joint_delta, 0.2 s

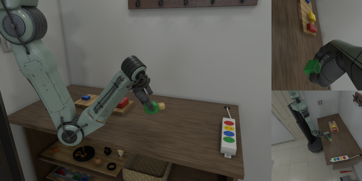R joints 20 10 131 48 -113 -84, 516 -8 948, 49 -4 -87, 9 100 0, 39, tips 21 27 148, 31 85 150, 9 86 149, -14 51 68. Torso joints 596. Base. Camera 172 -791 1347, 32 88 -36, 94 -35 -3

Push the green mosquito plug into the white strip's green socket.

R499500501499500500485t505543484i497476493m499479492r500500500 B500500475
